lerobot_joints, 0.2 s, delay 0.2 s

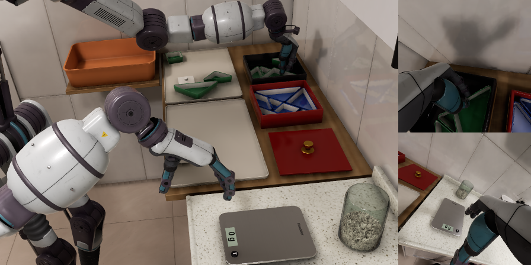R joints 34 35 -35 121 29 -85 31, 597 -121 204, 0 0 -100, 97 26 0, 119, tips 21 -14 152, 30 130 154, 6 130 154. L joints 30 40 9 61 13 -80 48, 614 776 50, -8 -22 -97, -30 -93 23, 0, tips 21 -49 153, 34 -67 154, 9 -68 154. Torso joints 569. Base. Camera 899 -774 864, -32 75 -58, 93 36 -6
{"right_j1.pos": 33.5, "right_j2.pos": 35.0, "right_j3.pos": -34.7, "right_j4.pos": 120.6, "right_j5.pos": 28.5, "right_j6.pos": -84.9, "right_j7.pos": 31.5, "right_grip.pos": 100, "right_thumb_x.pos": 21.3, "right_thumb_y.pos": -13.6, "right_thumb_z.pos": 151.9, "right_index_x.pos": 29.9, "right_index_y.pos": 129.6, "right_index_z.pos": 153.6, "right_middle_x.pos": 5.8, "right_middle_y.pos": 130.3, "right_middle_z.pos": 154.5, "left_j1.pos": 30.5, "left_j2.pos": 39.7, "left_j3.pos": 9.3, "left_j4.pos": 61.5, "left_j5.pos": 13.0, "left_j6.pos": -79.8, "left_j7.pos": 48.1, "left_grip.pos": 0, "left_thumb_x.pos": 21.2, "left_thumb_y.pos": -48.7, "left_thumb_z.pos": 152.7, "left_index_x.pos": 33.9, "left_index_y.pos": -66.7, "left_index_z.pos": 154.4, "left_middle_x.pos": 9.1, "left_middle_y.pos": -67.6, "left_middle_z.pos": 153.7, "t1.pos": 568.6, "forward.pos": 0.0, "left.pos": 0.0, "turn_left.pos": 0.0}

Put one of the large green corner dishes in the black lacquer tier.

{"right_j1.pos": 33.6, "right_j2.pos": 35.0, "right_j3.pos": -34.8, "right_j4.pos": 120.5, "right_j5.pos": 28.5, "right_j6.pos": -84.9, "right_j7.pos": 31.5, "right_grip.pos": 100, "right_thumb_x.pos": 21.2, "right_thumb_y.pos": -13.5, "right_thumb_z.pos": 151.9, "right_index_x.pos": 30.0, "right_index_y.pos": 129.5, "right_index_z.pos": 153.6, "right_middle_x.pos": 5.7, "right_middle_y.pos": 130.2, "right_middle_z.pos": 154.5, "left_j1.pos": 30.4, "left_j2.pos": 39.2, "left_j3.pos": 9.2, "left_j4.pos": 60.5, "left_j5.pos": 12.7, "left_j6.pos": -78.5, "left_j7.pos": 48.4, "left_grip.pos": 0, "left_thumb_x.pos": 21.1, "left_thumb_y.pos": -52.7, "left_thumb_z.pos": 151.6, "left_index_x.pos": 32.9, "left_index_y.pos": -64.6, "left_index_z.pos": 153.4, "left_middle_x.pos": 9.1, "left_middle_y.pos": -65.6, "left_middle_z.pos": 152.6, "t1.pos": 568.5, "forward.pos": -0.1, "left.pos": 0.1, "turn_left.pos": 0.0}
